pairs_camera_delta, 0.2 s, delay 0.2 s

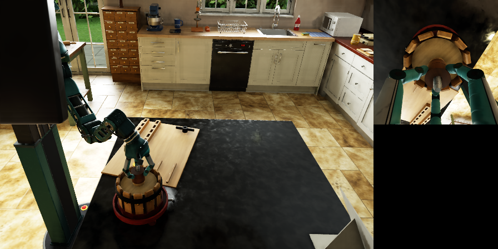R -192 189 1088, -2 85 53, -98 -13 17, 43, tips 0 -26 152, 27 16 151, -28 16 152. Base. Camera 952, 2 -85 -53

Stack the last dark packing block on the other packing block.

position x=+0 y=+1 z=+0 grip=+6 thumb thumb_x=+0 thumb_y=-4 thumb_z=+0 index index_x=+3 index_y=+2 index_z=+0 middle middle_x=-3 middle_y=+2 middle_z=+0 | base forward=+0 left=+0 turn_left=+0.0
